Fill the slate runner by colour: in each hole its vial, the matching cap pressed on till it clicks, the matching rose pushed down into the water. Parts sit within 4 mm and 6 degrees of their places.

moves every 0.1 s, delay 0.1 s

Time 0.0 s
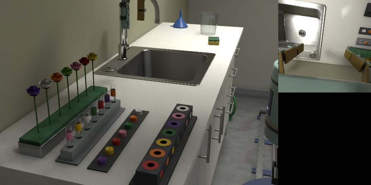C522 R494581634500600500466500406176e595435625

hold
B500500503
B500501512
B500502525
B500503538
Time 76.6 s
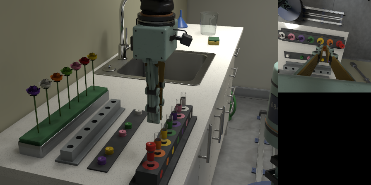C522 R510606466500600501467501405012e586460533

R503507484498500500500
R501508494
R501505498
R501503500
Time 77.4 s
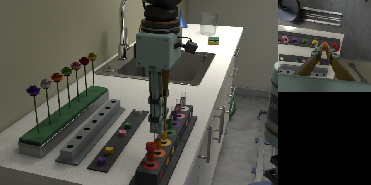C522 R512609460500600500467500406017e586463528

hold
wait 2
R499503500
R499505500
R499507500
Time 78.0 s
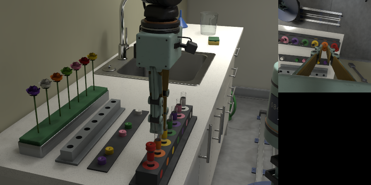C522 R512609460500600500467500406019e586463528

R500508500
R500509500
R500511500
R500511500
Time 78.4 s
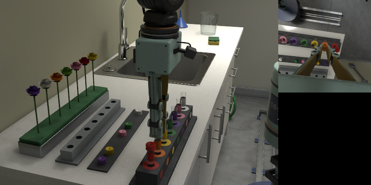C522 R512613460500600500467500406019e585465527

R500513500
R500514500
hold
R500509501
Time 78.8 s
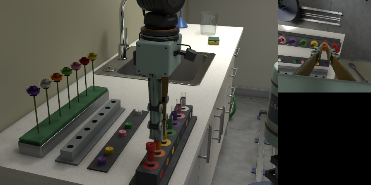C522 R512613460500600500467500406019e585465527

R500502501
R500494501
R500488501
R500486500
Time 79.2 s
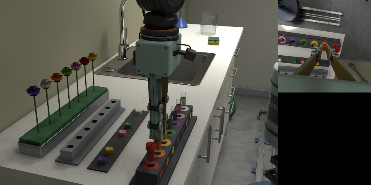C522 R512613460500600500467500406019e585465527

R500491500
hold
hold
hold
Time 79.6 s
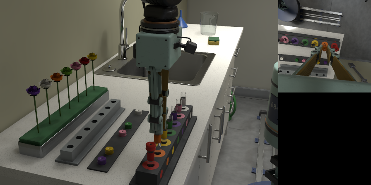C522 R512609460500600500467500406019e586463528

R500506500
R500512500
R499514500
R500509500500500500520
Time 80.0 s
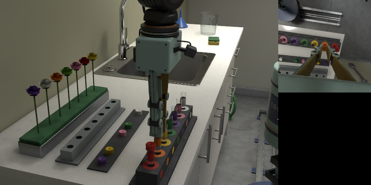C522 R512612460500600500467500406019e586464528

R500504500
hold
hold
hold
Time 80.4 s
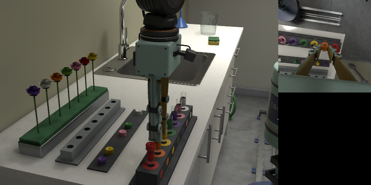C522 R512614460500600500467500406038e585465527

R500500500
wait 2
R500490500
R499480500
R495474503
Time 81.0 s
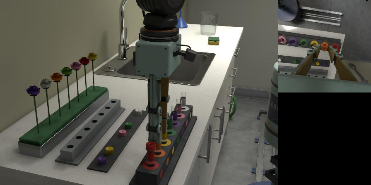C522 R511613460500600500467500406040e585465527

R489479506
R478494513
R468509519
R461523522500499500500
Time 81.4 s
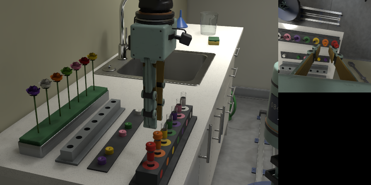C522 R507604462500600500467500406040e585463531

R460528523500499500500
R461531522
R462533522500499501500
R466531520
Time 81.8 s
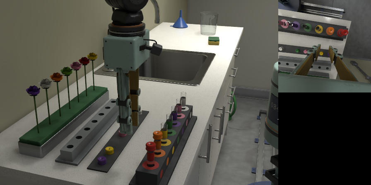C522 R491615472501600500468500405040e572472533

R472528516
R481521511
R489515506
R496508502
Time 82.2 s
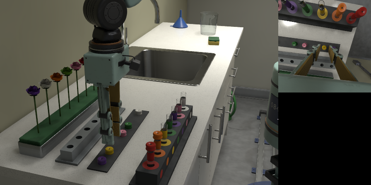C522 R479627479502600500469500405040e562481535

R499506501
R500503500
R500502500
hold
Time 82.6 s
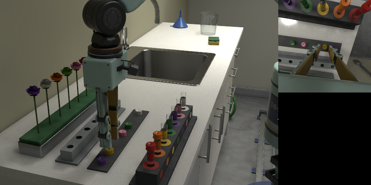C522 R478629479500600500469500405040e562482534

hold
hold
R500508500
R500515500
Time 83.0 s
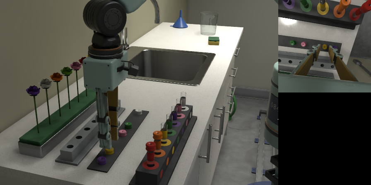C522 R478630479500600500469500405040e562482534

R500518500
R500512500
R500507500
R500505500
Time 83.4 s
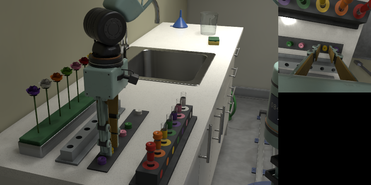C522 R478636479500600500469500405040e560485533

hold
hold
R500500500500500500469
hold
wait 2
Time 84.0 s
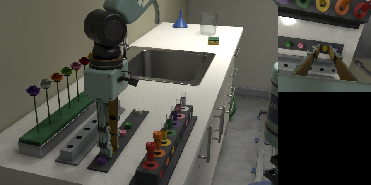C522 R478637479500600500469500405039e560485533

hold
hold
hold
hold
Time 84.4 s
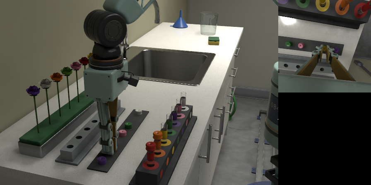C522 R478637479500600500469500405013e560485533

R501489500
R505478499500500500494
R517466497
R529463496
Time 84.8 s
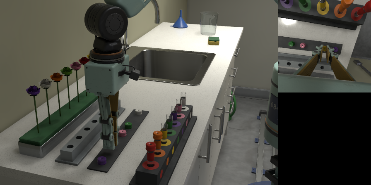C522 R480631479500600499469499405012e561483534

R540462495
R545465494501501499500
R547468493
R548469493501501498504
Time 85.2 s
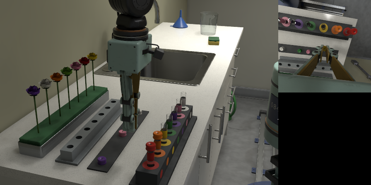C522 R496616477498600499468499405011e574468536

R546473494
R542480495
R530494496
R517504497
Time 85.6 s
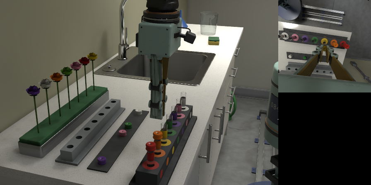C522 R514606474498600499467499406012e589456538

R506510498
R502508500
R500504500
R500502500
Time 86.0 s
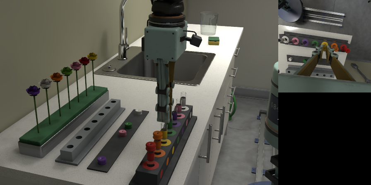C522 R517609474500600500467500406013e590456536

R500501500500500500490
R500501500500500500492
hold
hold
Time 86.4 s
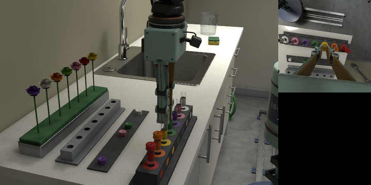C522 R517609474500600500467500406017e590456536

hold
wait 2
R500502500
R500505500
R499507500
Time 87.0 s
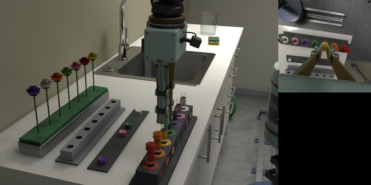C522 R517610474500600500467500406019e589456536

R500508500
R500509500
R500510500
R500511501
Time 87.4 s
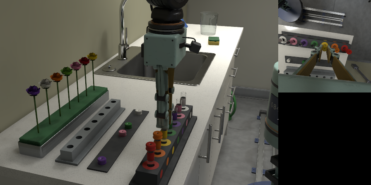C522 R517613474500600500467500406019e588457535

R501512501
R500514500
hold
R500508500
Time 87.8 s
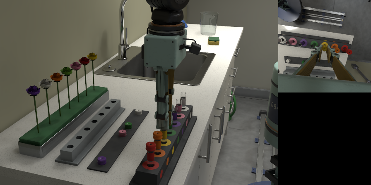C522 R517614474500600500467500406020e588458535

R501501501
R501493501
R500487501
R500486500
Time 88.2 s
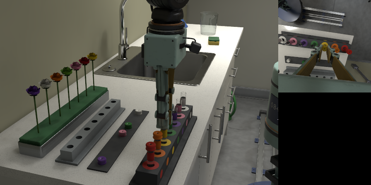C522 R517612474500600500467500406019e588457535

R500492500
R500497500
hold
hold
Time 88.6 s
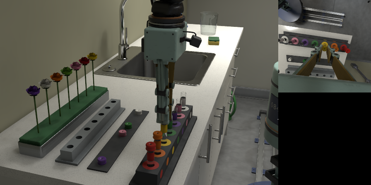C522 R517609474500600500467500406019e590456536

hold
R500506500
R500512500
R500514500
R500509500500500500520
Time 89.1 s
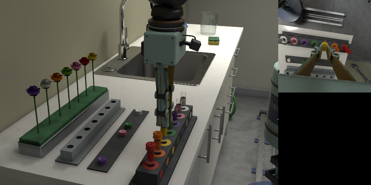C522 R517612474500600500467500406019e589457536

R500504500
hold
hold
hold
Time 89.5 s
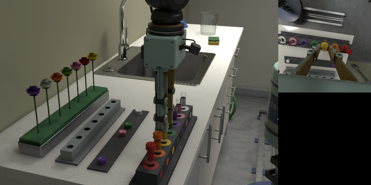C522 R517614474500600500467500406039e588458535

hold
R500490500
R500479501
R498470506
R494470512
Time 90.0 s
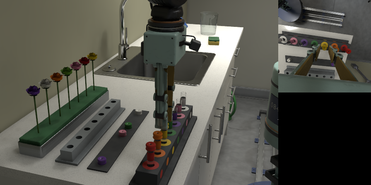C522 R517610474500600500467500406040e589456536

R486483524
R480499534
R475516540
R475524542501499500500
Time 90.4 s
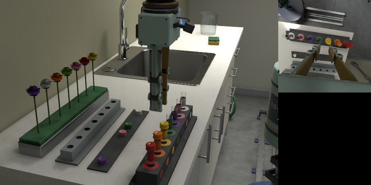C522 R512602483500600499467499406040e589452543

R476527542
R475528541
R476529541
R477530540
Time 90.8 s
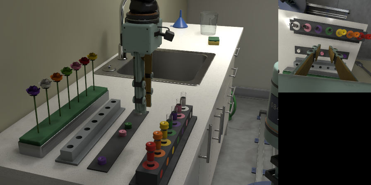C522 R501613500501600499468500405040e580456550

R479527536501499501500
R482524531
R488520521
R494514512
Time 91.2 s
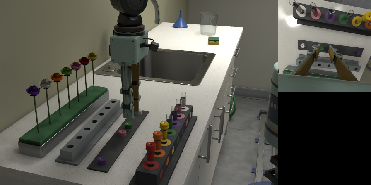C522 R493624515501600499469500405040e570461555

R498509504
R499506501
hold
R500501500
